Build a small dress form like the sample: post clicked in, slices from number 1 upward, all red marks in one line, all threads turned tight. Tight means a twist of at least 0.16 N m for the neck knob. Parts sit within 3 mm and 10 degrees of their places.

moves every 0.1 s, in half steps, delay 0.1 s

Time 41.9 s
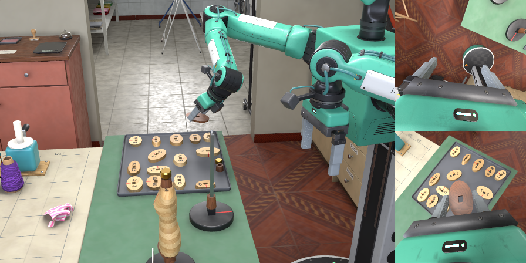C526 R497672627450577540562500579058e518605694 L563628468500600500475500597110e647596434

R498426480500446500500
R498430474500446500500
R501436468500448500500
R503442462498446500500
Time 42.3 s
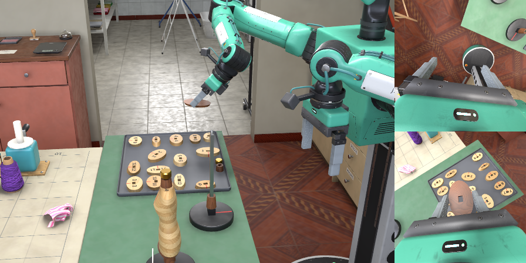C526 R497657622438577518527499596058e524597703 L563628468500600500475500597110e647596434

R504448457498446500500
R506454451500446502500
R505456445500446502500
R507464441500446500500
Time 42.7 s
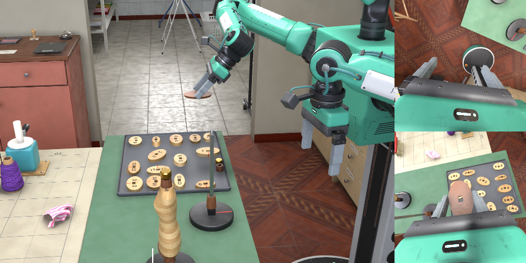C526 R497646612436576493489500599058e529595708 L563628468500600500475500597110e647596434

R509468437500446500500
R512474433498446500500e498496494
R514480427498446500500e491496487
R514486423500446500500e484500477
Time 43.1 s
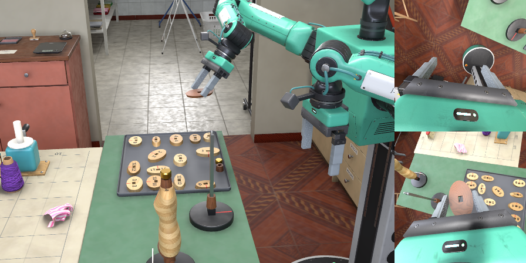C526 R499640598444577469452500588058e529594709 L563628468500600500475500597110e647596434

R515492416500446500500e477504468
R515496414500446500500e475502462
R517498412498446500500
R517500414498446500500
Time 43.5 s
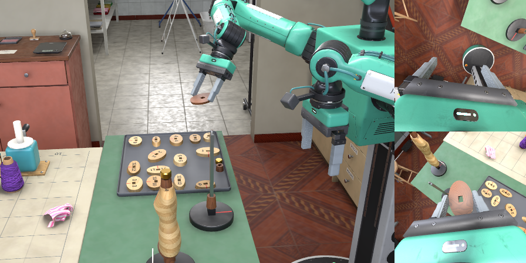C526 R502639581460577450422499563058e525593702 L563628468500600500475500597110e647596434

R517502418500446500500
R517504420500446500500
R520506422498446500500e469520440
R518512428498446500500
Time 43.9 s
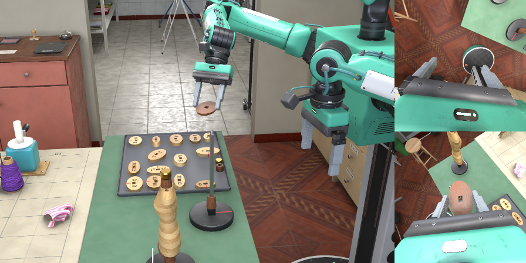C526 R505640563482577439404500528058e519596691 L563628468500600500475500597110e647596434

R517514438498448500500
R514520457500456500500
R510522475500468500500
R505516492500482500500
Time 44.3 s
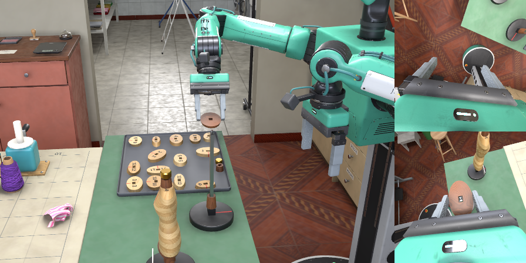C526 R508644551504577436400500494058e513603680 L563628468500600500475500597110e647596434

hold
hold
hold
R504516502
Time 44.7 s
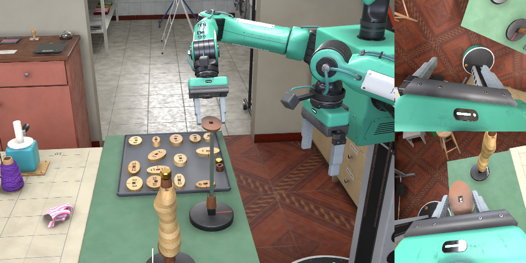C526 R508645550508577436401501489058e512606678 L563628468500600500475500597110e647596434

R506532501
R506532501
R502520502e498508500
R502514504e500502498
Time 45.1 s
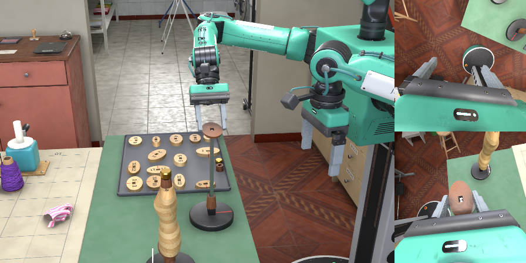C526 R509651550508577436401501489058e512608678 L563628468500600500475500597110e647596434

R502514504
hold
R502500502
hold
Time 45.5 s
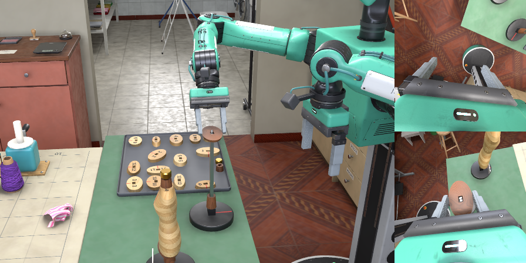C526 R509653550508577436401501489058e512609678 L563628468500600500475500597110e647596434

hold
hold
R500528502
R500560502
R500592504e496544498
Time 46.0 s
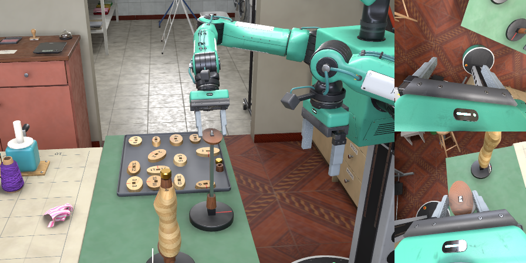C526 R509657550508577436401501489058e511610678 L563628468500600500475500597110e647596434

R500606504e496550494
R502616504e495560492 Le498492500
R502618502e497560488
R502616502e499560488
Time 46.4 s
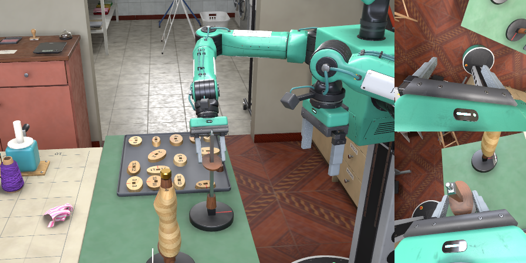C526 R509680550508577436401501489058e511620677 L563628468500600500475500597110e647596434

R500606502e501558486
R500586504e503550490
R502562504e503540494
R502532504e501520494
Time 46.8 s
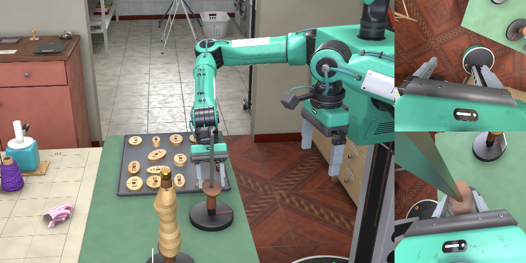C526 R509700550508577436401501489058e511632675 L563628468500600500475500597110e647596434

hold
R502498502
hold
hold
R500502502
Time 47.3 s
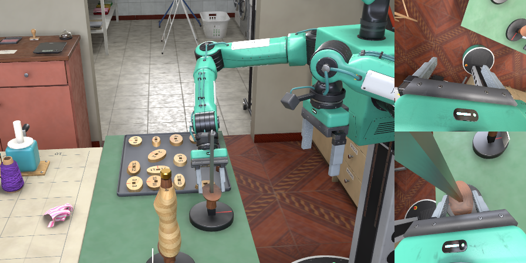C526 R509703550508577436401501489058e511634674 L563628468500600500475500597110e647596434

R500506502
R502508502
R502508502
R502508502
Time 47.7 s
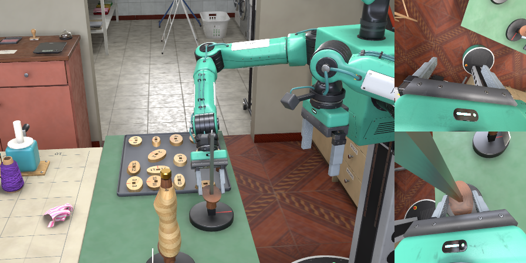C526 R509705550508577436401501489058e511635674 L563628468500600500475500597110e647596434

R502498502
hold
R500498502
hold
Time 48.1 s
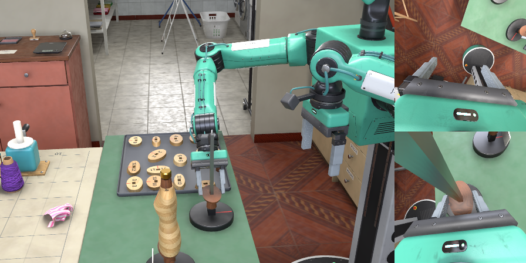C526 R509705550508577436401501489058e511635674 L563628468500600500475500597110e647596434

hold
hold
R502498504500500500511
hold
hold
